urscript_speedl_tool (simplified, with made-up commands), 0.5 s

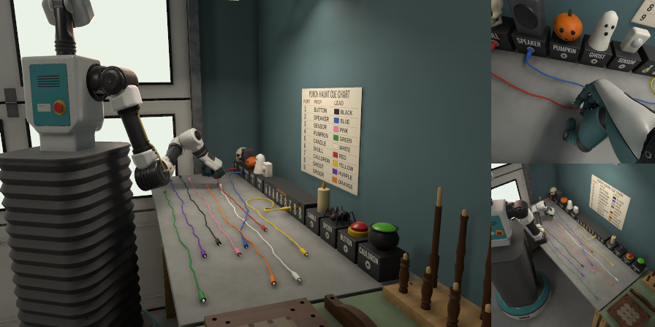R -157 382 1632, -15 92 36, 99 16 1, 9, tips 17 30 106, 18 65 108, 7 44 74, -10 40 66, -21 40 60. Base. Camera 419, 0 19 98, 100 2 0

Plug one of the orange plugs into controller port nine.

speedl(in_tool([-0.064, -0.041, -0.007, -0.03, -0.22, -0.66]), a=5)
rq_move(230)
set_thumb([0.000, 0.000, 0.000])
set_index([0.000, 0.000, 0.000])
set_middle([0.000, 0.000, 0.000])
set_ring([0.000, 0.000, 0.000])
set_little([0.000, 0.000, 0.000])
set_base([0.000, 0.000, 0.000])
